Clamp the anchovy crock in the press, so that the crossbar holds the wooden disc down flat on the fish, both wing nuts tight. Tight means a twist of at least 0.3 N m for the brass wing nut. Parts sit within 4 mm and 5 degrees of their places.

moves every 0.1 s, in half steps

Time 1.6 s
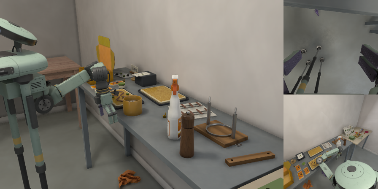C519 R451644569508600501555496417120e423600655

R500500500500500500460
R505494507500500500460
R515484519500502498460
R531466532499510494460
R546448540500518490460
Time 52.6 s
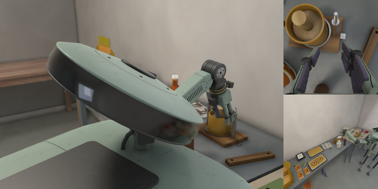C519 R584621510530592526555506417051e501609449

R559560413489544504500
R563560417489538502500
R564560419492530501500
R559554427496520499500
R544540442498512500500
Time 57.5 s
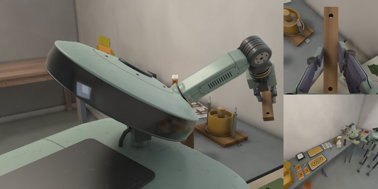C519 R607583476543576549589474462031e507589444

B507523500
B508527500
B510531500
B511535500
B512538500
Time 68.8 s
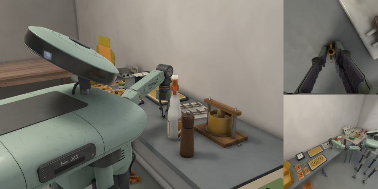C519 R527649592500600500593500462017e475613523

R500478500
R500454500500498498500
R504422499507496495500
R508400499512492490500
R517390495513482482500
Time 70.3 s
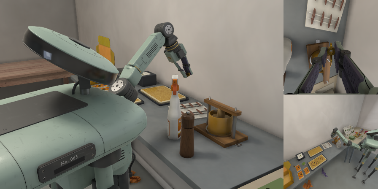C519 R554585574547587514572453552016e478588513

R576470419465446492500
R575486417465448500500
R575498413468448507500
R573514413471448513500
R573524415475450516500
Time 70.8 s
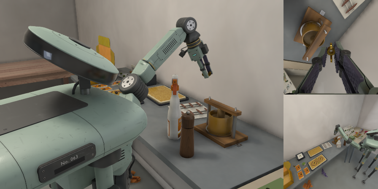C519 R574582552540591510537474589016e491583508

R571534417479452519500
R568540420484454522500
R566548422488462522500
R565554428490470521500
R564560434493478519500
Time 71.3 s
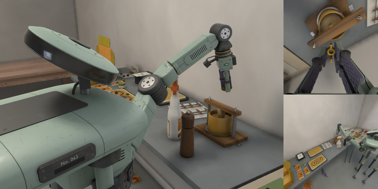C519 R592594531519598508504491600016e510583500

R559560439493486517500
R549552451493492515500
R532536469494498511500
R515518484495500505500
hold
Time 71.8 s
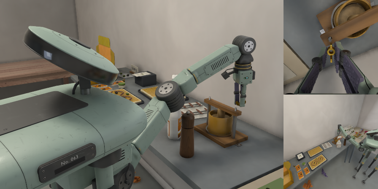C519 R603605520506600504498496600016e524588493

R500498500500500500500
hold
hold
hold
R494500501500500502500
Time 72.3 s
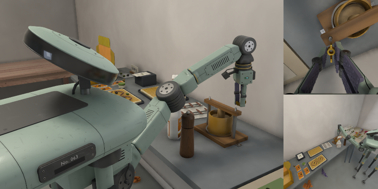C519 R603605520506600504498496600016e524588492

R490502500497500504500
R488502500497500504500
R488502500497500504500
R488502498497500506500
R488504498497500506500e494492497
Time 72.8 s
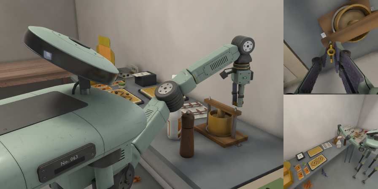C519 R600606520503600502497498600016e524588493

R490504498497500504500e490488498
R488502500497500504500e490490500
R492506501
R498510502
R500512500
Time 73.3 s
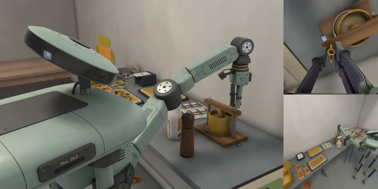C519 R598607520500600500498500600016e522586494

R500512498
R500512500
R500512500
hold
hold
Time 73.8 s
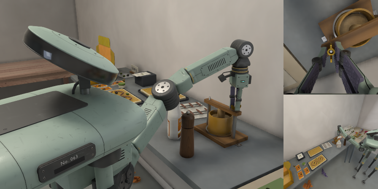C519 R598609520500600500498500600016e520587496

R500504500500546500500
R500504500500592500500
R500502502500612500500
R500502502500614500500
R500502502500616500500
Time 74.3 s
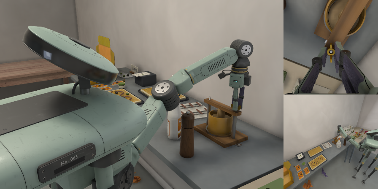C519 R598610520500600500564500576016e520588496

R502502502500616500500
R502502502500614500500
R502500502500616500500
R502500502500614500500
R502500502500608500500
